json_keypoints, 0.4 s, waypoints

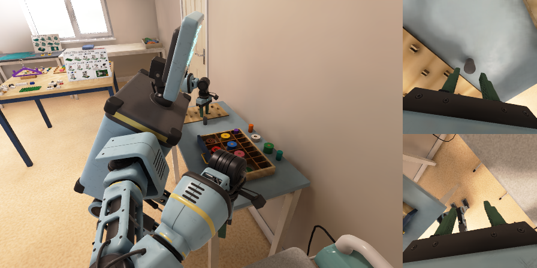R 360 -337 181, 0 0 -100, -18 -98 0, 63. L 257 542 72, 0 0 -100, -58 -82 0, 46. Base. Camera 329 -705 720, -6 84 -54, 100 6 -2
{"right": {"points": [359.4, -337.0, 301.1, 366.9, -296.6, 180.9, 352.1, -378.1, 181.2]}, "left": {"points": [257.0, 542.5, 191.5, 238.4, 515.3, 71.6, 276.2, 568.9, 71.5]}, "base": [0.0, 0.0, 0.000]}

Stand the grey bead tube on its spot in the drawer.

{"right": {"points": [359.1, -337.0, 301.3, 366.7, -296.6, 181.2, 351.9, -378.1, 181.4]}, "left": {"points": [261.7, 538.6, 152.1, 243.0, 512.7, 31.8, 280.8, 566.4, 32.3]}, "base": [-0.2, 0.1, 0.000]}
